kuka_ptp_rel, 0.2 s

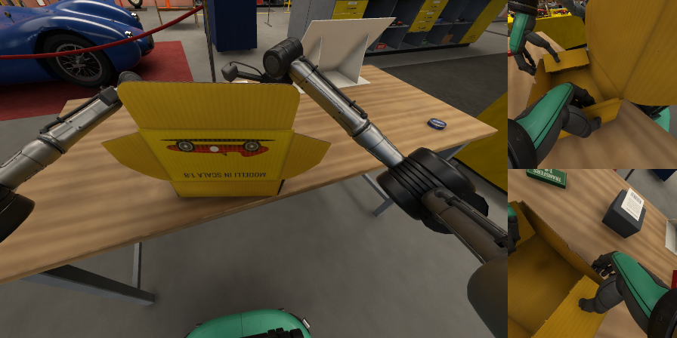R joints 76 25 -48 86 52 -98 38, 593 -98 852, -35 3 -94, 93 10 -34, 64, tips 16 7 124, 21 86 126, 4 87 125, -13 87 122, -27 87 110. L joints 82 25 -63 55 113 -105 -53, 516 113 827, -55 4 -83, 12 99 -3, 20, tips 18 -32 123, 21 -66 125, 4 -69 125, -13 -72 121, -27 -70 109. Torso joints 156. Base. Head -9 35. Camera 190 -13 1191, 64 -12 -76, -15 -99 4

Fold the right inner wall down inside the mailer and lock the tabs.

R: GRIP(66.4)
R: SET_thumb({thumb_x -1.1, thumb_y -0.5, thumb_z 0.0})
L: PTP_REL {A1 -0.59, A2 0.62, A3 -0.02, A4 1.56, A5 0.12, A6 0.62, A7 2.51}
L: GRIP(2.7)
L: SET_thumb({thumb_x 2.0, thumb_y -13.2, thumb_z -8.5})
L: SET_index({index_x -0.9, index_y 7.6, index_z -3.1})
L: SET_middle({middle_x -0.1, middle_y 4.3, middle_z -1.7})
L: SET_ring({ring_x 0.0, ring_y 1.2, ring_z -0.3})
